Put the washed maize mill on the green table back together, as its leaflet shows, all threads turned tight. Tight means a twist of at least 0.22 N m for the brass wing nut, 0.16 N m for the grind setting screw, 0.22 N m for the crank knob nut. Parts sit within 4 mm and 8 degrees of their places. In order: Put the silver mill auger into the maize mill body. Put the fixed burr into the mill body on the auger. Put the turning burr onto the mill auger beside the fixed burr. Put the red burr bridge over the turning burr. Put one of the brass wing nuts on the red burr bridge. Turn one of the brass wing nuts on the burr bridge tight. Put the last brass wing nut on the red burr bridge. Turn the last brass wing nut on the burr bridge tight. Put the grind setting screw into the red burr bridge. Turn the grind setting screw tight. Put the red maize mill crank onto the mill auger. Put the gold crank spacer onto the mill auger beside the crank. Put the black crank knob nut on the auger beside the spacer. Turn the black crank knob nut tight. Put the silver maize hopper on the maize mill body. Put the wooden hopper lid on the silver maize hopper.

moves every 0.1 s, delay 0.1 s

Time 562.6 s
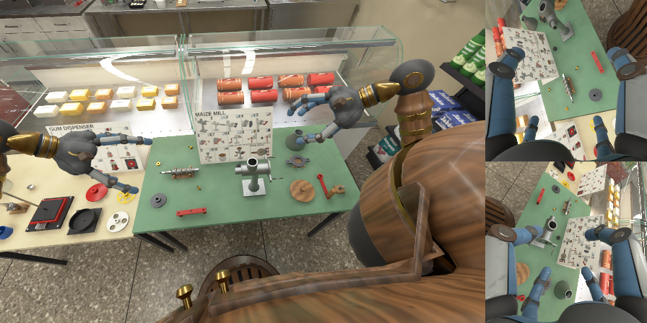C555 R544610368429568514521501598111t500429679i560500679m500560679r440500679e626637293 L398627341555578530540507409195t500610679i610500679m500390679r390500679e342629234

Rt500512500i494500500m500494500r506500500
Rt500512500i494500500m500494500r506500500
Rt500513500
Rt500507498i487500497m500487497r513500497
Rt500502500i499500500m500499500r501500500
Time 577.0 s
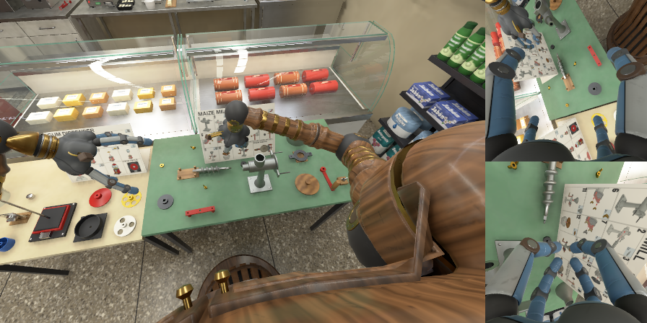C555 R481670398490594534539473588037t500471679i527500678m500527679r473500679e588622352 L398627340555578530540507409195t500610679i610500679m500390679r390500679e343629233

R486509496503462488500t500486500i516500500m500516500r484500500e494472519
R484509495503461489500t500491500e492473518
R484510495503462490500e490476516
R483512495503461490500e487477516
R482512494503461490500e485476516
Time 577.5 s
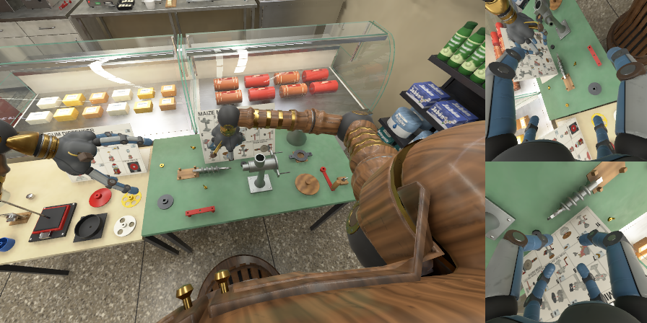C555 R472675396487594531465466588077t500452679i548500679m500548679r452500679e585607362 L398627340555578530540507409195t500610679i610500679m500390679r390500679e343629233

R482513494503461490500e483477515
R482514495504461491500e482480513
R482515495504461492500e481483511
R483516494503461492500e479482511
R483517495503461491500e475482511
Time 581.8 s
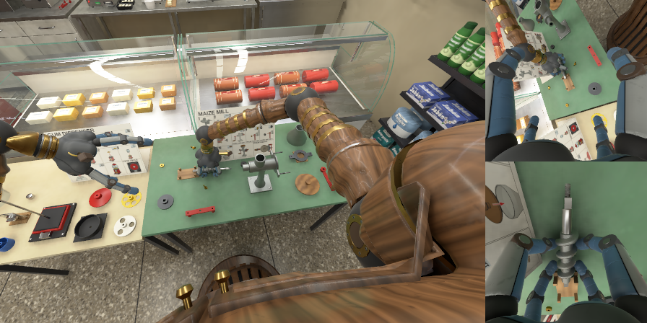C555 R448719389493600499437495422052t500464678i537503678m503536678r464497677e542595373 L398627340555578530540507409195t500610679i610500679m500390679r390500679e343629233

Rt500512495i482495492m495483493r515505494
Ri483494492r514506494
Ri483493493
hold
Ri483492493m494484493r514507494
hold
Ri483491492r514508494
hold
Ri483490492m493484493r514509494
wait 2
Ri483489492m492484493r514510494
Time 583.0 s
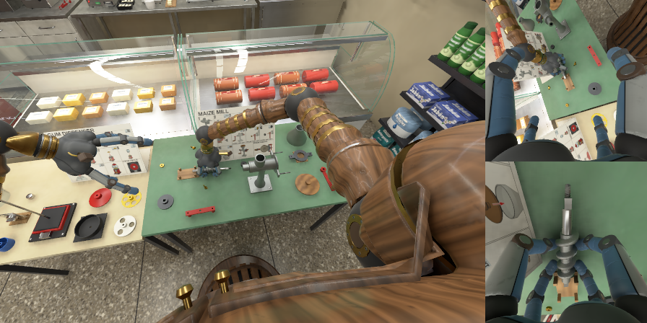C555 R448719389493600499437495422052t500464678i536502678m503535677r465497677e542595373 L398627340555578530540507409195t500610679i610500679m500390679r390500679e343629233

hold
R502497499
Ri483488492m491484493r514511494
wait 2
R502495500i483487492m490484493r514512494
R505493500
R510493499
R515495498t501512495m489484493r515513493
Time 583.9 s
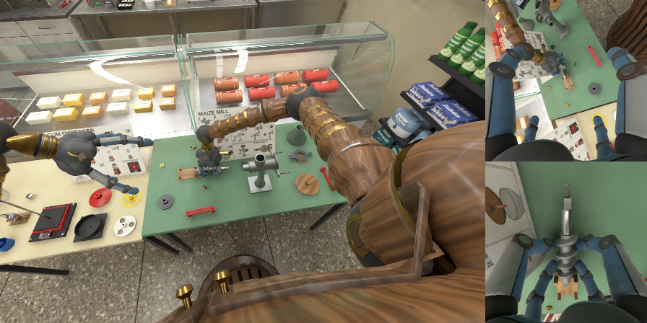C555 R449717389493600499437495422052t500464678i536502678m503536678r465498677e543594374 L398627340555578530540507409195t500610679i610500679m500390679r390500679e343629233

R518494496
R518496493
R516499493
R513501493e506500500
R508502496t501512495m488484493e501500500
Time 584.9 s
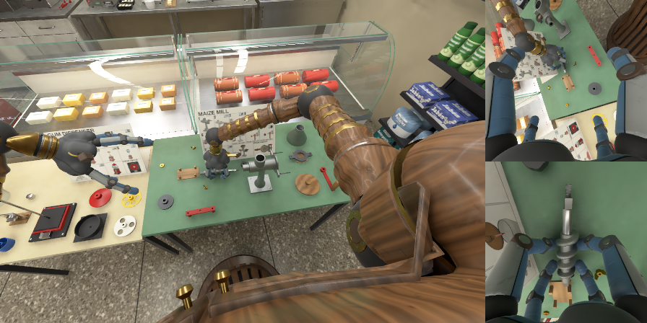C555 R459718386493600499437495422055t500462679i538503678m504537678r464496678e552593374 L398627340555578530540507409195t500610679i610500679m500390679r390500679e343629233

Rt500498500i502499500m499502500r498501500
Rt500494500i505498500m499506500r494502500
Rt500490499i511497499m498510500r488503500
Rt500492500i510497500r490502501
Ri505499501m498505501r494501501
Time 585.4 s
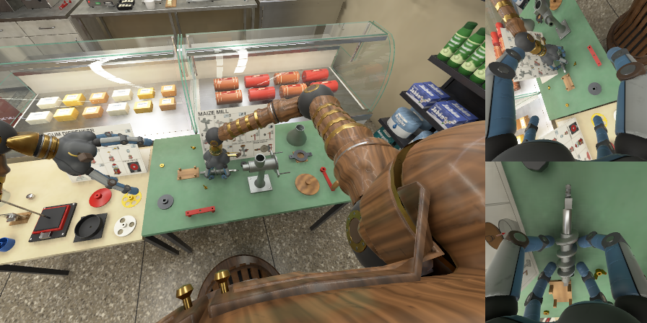C555 R459718387493600499437495422072t500453678i546501678m502545678r455499678e552593374 L398627340555578530540507409195t500610679i610500679m500390679r390500679e343629233

Rm499502501
hold
hold
Rm499500500
hold
Rr500501500
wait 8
R501500499
hold
R501500499
hold
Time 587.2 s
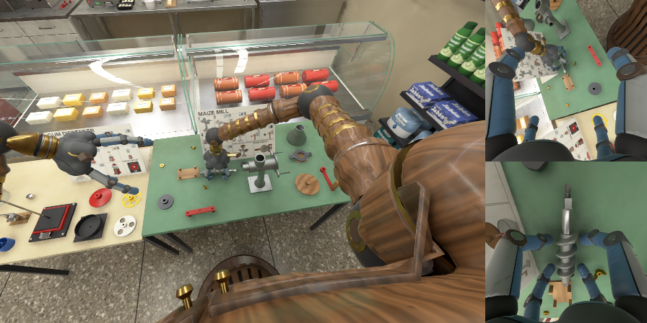C555 R459718386493600499437495422078t500451679i549500679m500548679r452500679e552593374 L398627340555578530540507409195t500610679i610500679m500390679r390500679e343629233

hold
R498496499
R494493499
R488493498
R483494498500501500500
R480497497
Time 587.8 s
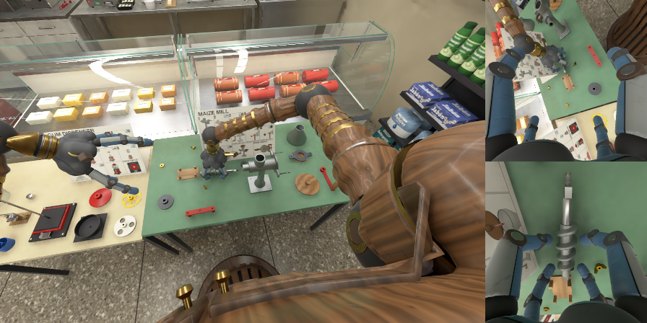C555 R454716386493600499437495422078t500451679i549500679m500548679r452500679e550593374 L398627340555578530540507409195t500610679i610500679m500390679r390500679e343629233

R481501497501501500500e478503499
R485503498
R489503499t500502500i496500500m500497500r503500500
R495504499t500504500i494500500m500494500r505500500
R498503499t500504500i494500500
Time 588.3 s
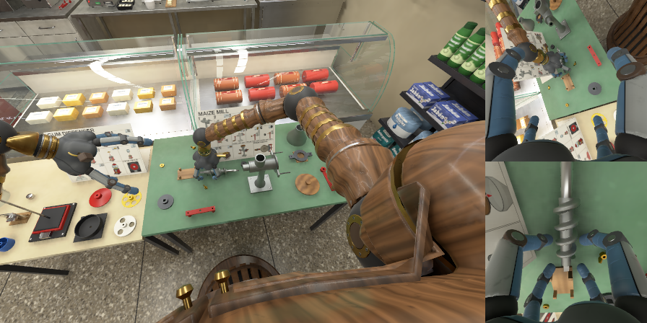C555 R445717385493600500436495423075t500452679i547500679m500547679r453500679e541594374 L398627340555578530540507409195t500610679i610500679m500390679r390500679e343629233

R500502499t500504500i494500500m500494500r505500500
R501500499t500504500i494500500m500494500r505500500
Rt500504500i494500500m500494500r505500500
Rt500504500i494500500m500494500r505500500
Rt500504500i499500499m500494499r505500500
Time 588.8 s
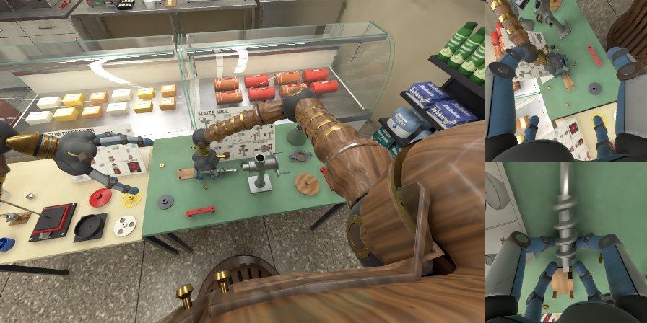C555 R445718385493600500436495423059t500459679i539501680m500538679r460500679e540595373 L398627340555578530540507409195t500610679i610500679m500390679r390500679e343629233

Rt500499500m500494500r505500500
Rm500495500r505500500
Rm500495500r505500500
Rm500494500r505500500
Rm500495500r505500500
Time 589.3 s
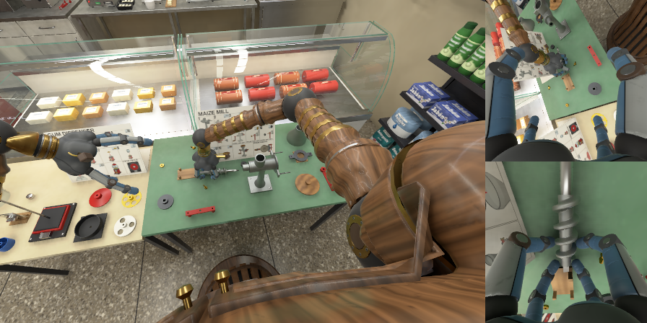C555 R445718385493600500436495423052t500458679i539501679m500530679r468500679e540595373 L398627340555578530540507409195t500610679i610500679m500390679r390500679e343629233

Rm500495500r505500500
Ri500499500m500494500r505500500
Rt500501500i499499500m500498499r501500499
Rt500507497i489499496m500489494r510500494
Rt500514494i479499491m499480488r520500489
Rt500518493i474499488m499475485r526501486
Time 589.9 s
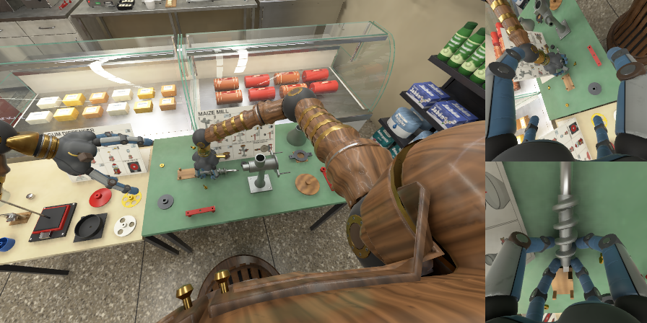C555 R445718385493600500436495423046t500459678i538501679m501525679r472500678e540596373 L398627340555578530540507409195t500610679i610500679m500390679r390500679e343629233

Ri477498489m497478487r522503488
Ri480495491m495481489r519506490
Ri481492491m493481490r517508491
hold
Rt500515493i480491490m492481489r517509491
hold
Ri480490490m491482489r517510491
hold
Ri480488490r517512491
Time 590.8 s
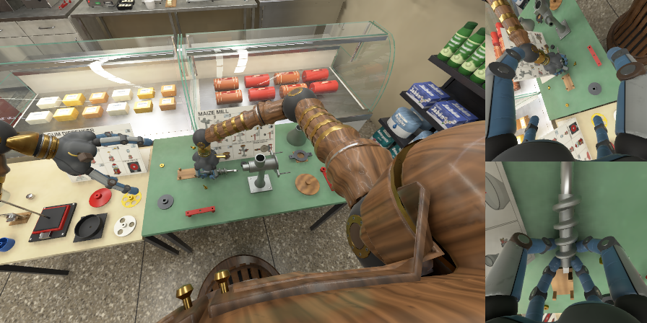C555 R445719385492600500436495423037t500463677i533504677m504520676r479496676e540596373 L398627340555578530540507409195t500610679i610500679m500390679r390500679e343629233

hold
Ri480487490m490482490r517513491
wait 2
R501497499i480486490m488482490r517514491
hold
Ri480484489r517515490
hold
Ri480483489m487482489r517516490
R502494500
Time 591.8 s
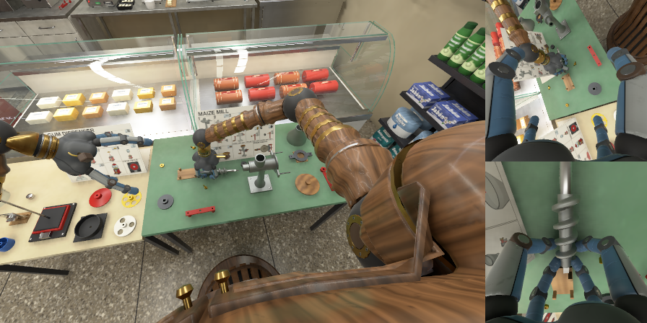C555 R445718385492600500436495423037t500463678i533503677m504520676r479496676e540596373 L398627340555578530540507409195t500610679i610500679m500390679r390500679e343629233

R502489500
R501479500500501500500m485483490
R501468499500503500500e504482505
R504454501500506500500e508474507
R506445502501509500500e513469507
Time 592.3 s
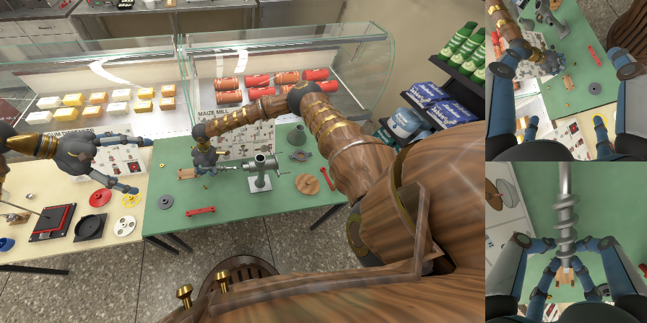C555 R445708385491600500434494426037t500463678i533503677m504520676r479496676e543591375 L398627340555578530540507409195t500610679i610500679m500390679r390500679e343629233

R508442504502511501500t501516492m484483490e517467506
R510442506502512502500e518465505
R513442508503513503500e521465503
R515442509504514504500e526469500
R517444509504514504500e529471498
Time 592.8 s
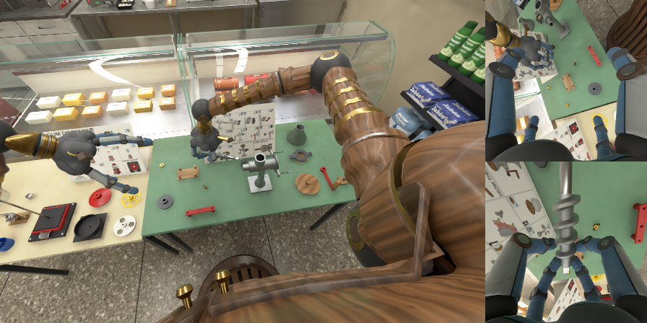C555 R450677389486599508419494442037t500463677i533503677m504520676r478496676e556572378 L398627340555578530540507409195t500610679i610500679m500390679r390500679e343629233

R520445509504515505500e528468496
R522446510505516506500e530470494
R524447510505516506500e530474492
R527449510504517506500e531476490
R530450511504519506500e531476488
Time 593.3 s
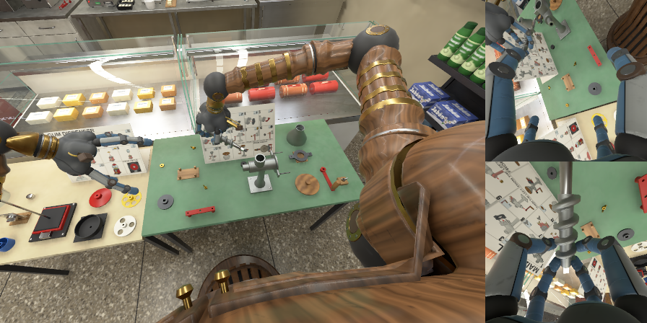C555 R461648395479595523406487468037t500463677i533503677m504520676r479496676e575556374 L398627340555578530540507409195t500610679i610500679m500390679r390500679e343630233

R533452510504520507500e533477485
R536455510503521507500e534479483
R540459509501522506500t501517492e535480481 L501499499
R544462508499523506500e532484480
R548468507498525505500e532487479
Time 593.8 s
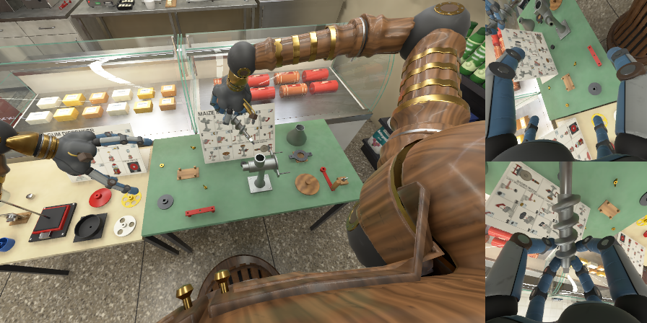C555 R480623402479590537404474507037t500463677i533503677m504520676r479496676e596543365 L398627340555578530540507409195t500610679i610500679m500390679r390500679e343629233

R551474506496527505500e531489478
R554482504496527505500e532493476
R556491501496528505500e532497475
R557500498496528505500e532501474
R556506496496528505500e531505474
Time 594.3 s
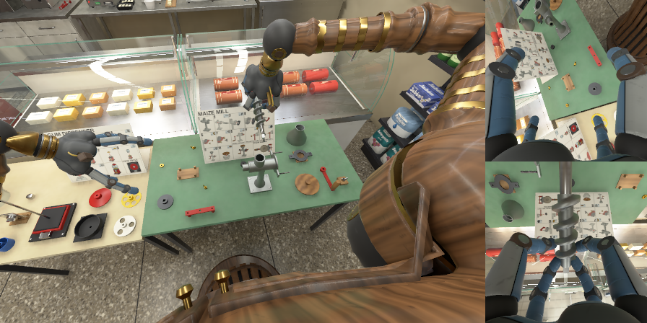C555 R510613405489591541424466555037t500463677i533503677m504520676r479496676e616538351 L398627340555578530540507409195t500610679i610500679m500390679r390500679e343629233

R555513494497527505500e527509475
R553519492497526504500t501517491r516517490e527513475
R551524489496524504500e523515476
R548529488495524504500e521519478
R545532487494523503500e518522481
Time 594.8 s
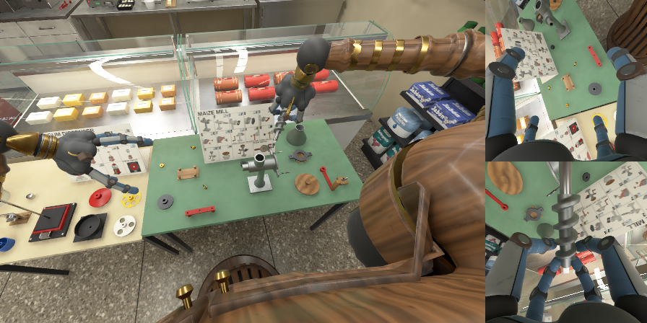C555 R539624401500592538464464586037t500463677i533503677m504520676r479497676e633544334 L398627340555578530540507409195t500610679i610500679m500390679r390500679e342629233

R543534486493522503500e515522482
R541536485492522503500e513521483
R539538485491521503500e513522483
R537540484490520503500e509524486
R534541483490520503500e509525486
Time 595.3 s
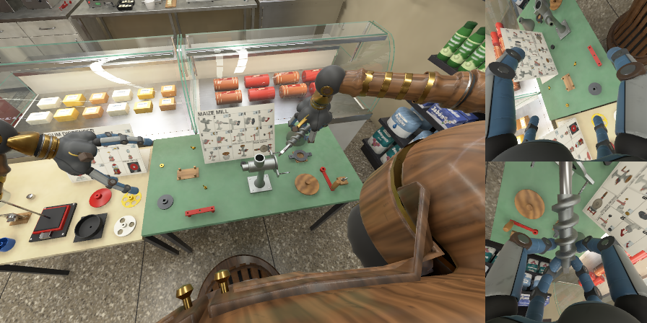C555 R563646394508597523505476597037t500463677i533503677m504520676r478497676e643557322 L398627340555578530540507409195t500610679i610500679m500390679r390500679e342629233

R531542483490520504500e507528486
R528542483490520504500e505528488
R523540482490520503500e502528492
R515535484492519502500t501517492i479483489e500524496
R507524488494516502500e499518498
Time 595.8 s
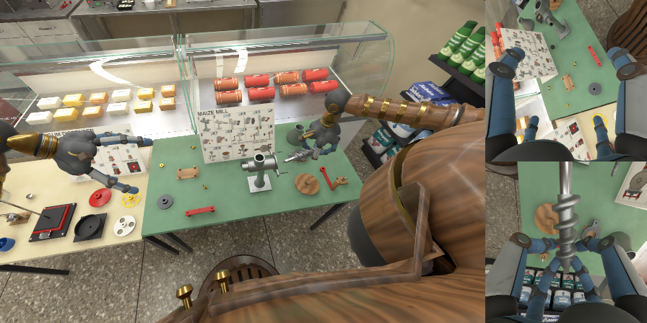C555 R578670384507600502543495590037t500463677i533503677m504520676r478497676e647572314 L398627340555578530540507409195t500610679i610500679m500390679r390500679e342629234

R499513491497512501500e498515500
R496503495499508500500e497507504
R496499496e498501504
hold
hold
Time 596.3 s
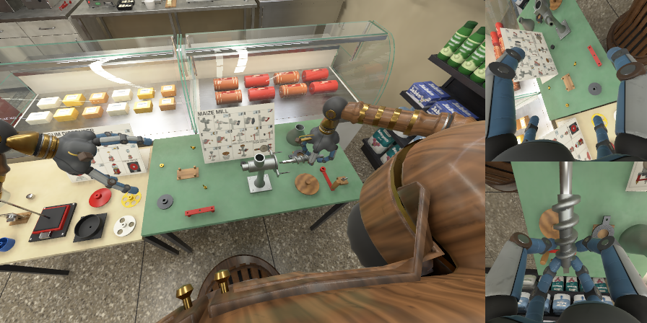C555 R579677381507600497557498582037t500463677i533503677m504520676r478497676e647577314 L398627340555578530540507409195t500610679i610500679m500390679r390500679e342629234

R499498499500500502500
hold
R500497499
hold
hold
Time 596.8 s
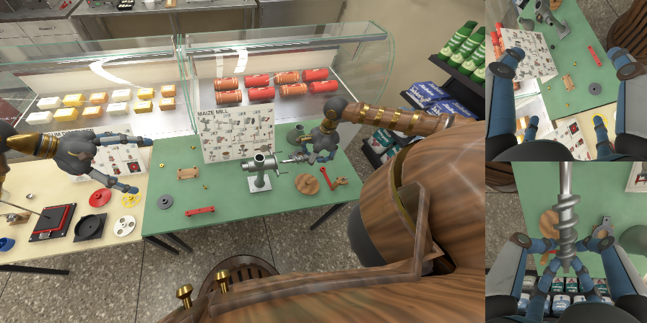C555 R579677381506600497557499582037t500463677i533503677m504520676r478497676e647578313 L398627340555578530540507409195t500610679i610500679m500390679r390500679e342629234

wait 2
R498498498
R497498498
R498498498t501517492r516516491
Rt501517492
Rt501517492
Rt501517492
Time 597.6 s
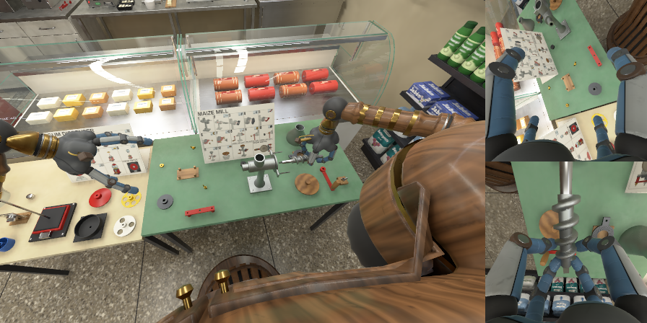C555 R578677381506600497557499582037t500463677i533503677m504520676r478497676e647578314 L398627340555578530540507409195t500610679i610500679m500390679r390500679e342629234

R498496498499500501500t501517492
R496495497t501517492
R492496497t501517492
R489497497500501501500t501517492
R485497496t501517492m484482489
R482497496t501517492
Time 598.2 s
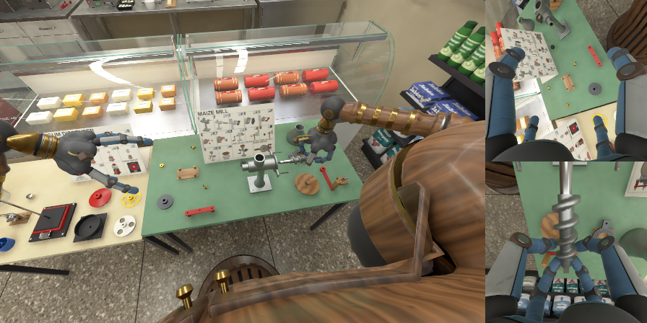C555 R575676380505600496557500582037t500463677i533503677m504520676r478497676e646578315 L398627340555578530540507409195t500610679i610500679m500390679r390500679e342629234

R481498496t501517492
R481498495t501517492
R481497495t501517492e492501513
R481497496t501517492
R481497496t501517492
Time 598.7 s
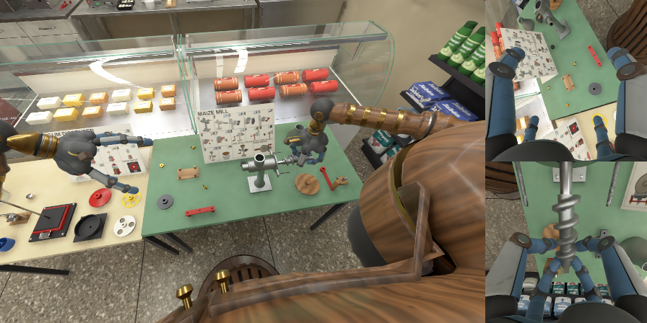C555 R565677379506600496558500582037t500463677i533503677m504520676r478497676e642580321 L398627340555578530540507409195t500610679i610500679m500390679r390500679e342629234

R480498495t501517492
R481498495t501517492
R481497496t501517492
R481497496t501517492
R481498496t501517492e488503515
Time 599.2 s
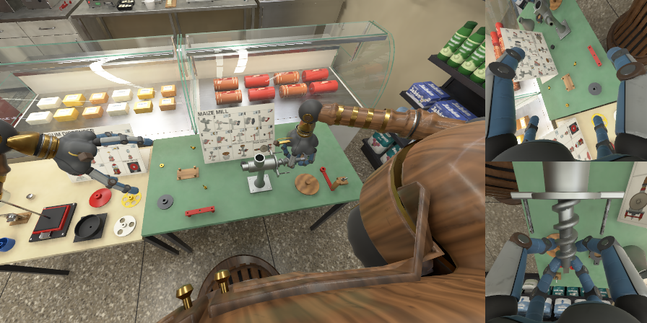C555 R555677377506600496558500582037t500463677i533503677m504520676r478497676e638583327 L398627340555578530540507409195t500610679i610500679m500390679r390500679e342629234

R481498495t501517492
R481497495t501517492
R484497496t501517492
R489498497t501517492
R493498497t501517492
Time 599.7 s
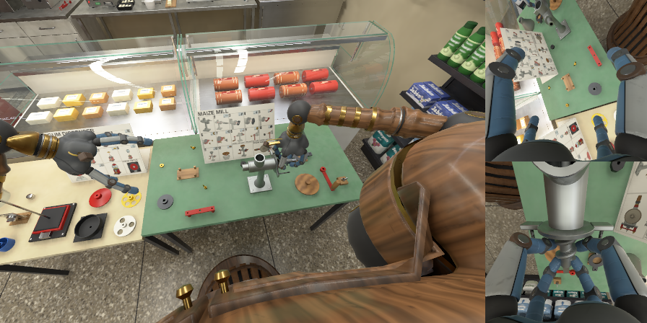C555 R545676375506600496558500582037t500463677i533503677m504520676r478497676e633585334 L398627340555578530540507409195t500610679i610500679m500390679r390500679e342629233

R496498498t501517492
R498497499t501517492
Rt501517492
Rt501517492
Rt501517492
R499499499500500500500t501514494i482489491m489485492r514511493
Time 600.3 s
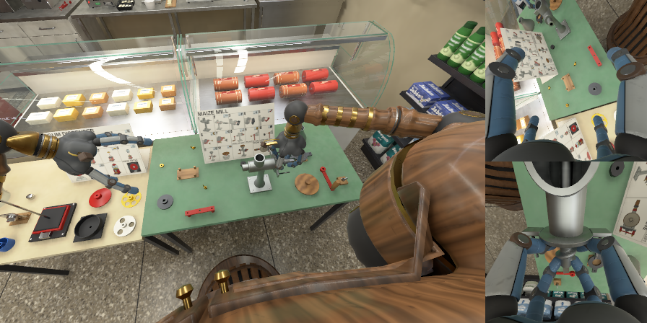C555 R543676375505600496557500582037t500463677i533503677m504520676r478497676e632586335 L398627340555578530540507409195t500610679i610500679m500390679r390500679e342629233

Rt500505498i493496498m496494498r505504498
Rt500499500i501500500m500501500r499500500
Rt500499500i501499500
Rt500498500i502499500m499502500r498501500
Rt500498500i502498500m499502500r498501500
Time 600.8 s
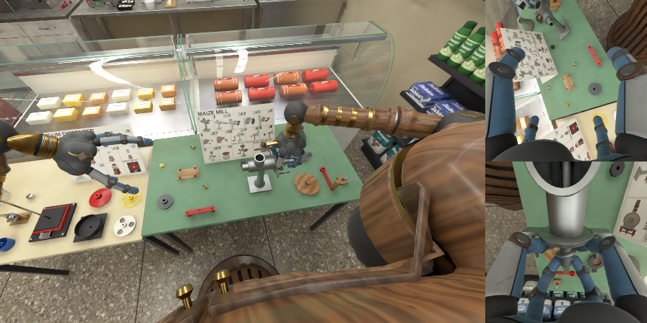C555 R543677375506600496557500582041t500461678i534505678m505522677r477495676e632586335 L398627340555578530540507409195t500610679i610500679m500390679r390500679e342629234

Rt500497500i503498500m498503500r496501500
Rt500497499i504498499m499503499
Rr498501500
Ri504498500m500501500
Rt500498500i505497501
hold
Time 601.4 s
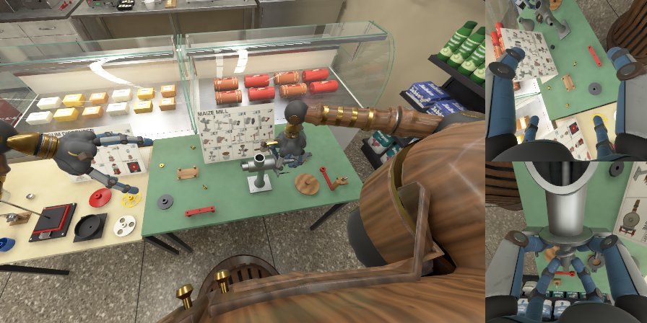C555 R543676375505600496557500582048t500457676i536505676m504526677r473497676e632586335 L398627340555578530540507409195t500610679i610500679m500390679r390500679e342629234

Rm500499500
Rt500499501i505497502
hold
Ri506496502
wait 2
Rt500501500
hold
R498498498i506496502
R500490498499500505500
R502482499498500511500
R507481499498500514500e522500469
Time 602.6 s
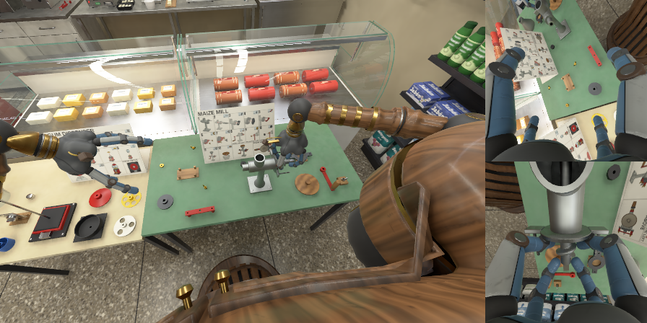C555 R543674375500600495558504582047t500458677i541501678m504525677r473497676e634586332 L398627340555578530540507409195t500610679i610500679m500390679r390500679e343629233

R511486500498500517500t500499502i500499501m496502503r497503503
R514491501497500520500t500504501i493500500m496497502r503503502
R516494501496500522500t500510501i488500500m497491501r508503502
R517497502496501523500t500512500i488500500m499488500r511501500
R517499503497501524500t500512500i488500500m500495500r512500500
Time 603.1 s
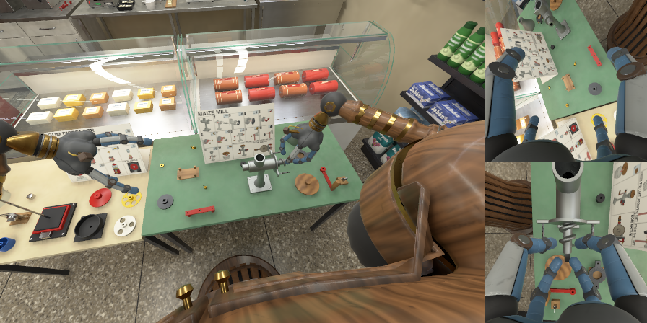C555 R548667376465593490552529581037t500464679i535500679m500521679r477500679e645592311 L398627340555578530540507409195t500610679i610500679m500390679r390500679e342629234

R517501502497501525500t500512500i487500500m500494500r506500500
R517504501496501526500t500512500i487500500r506500500
R515506501496501526500t500512500i487500499e488539477
R513508501496500526500t500505500i493500499e485537485
R510509501496500525500t500505499i495500499
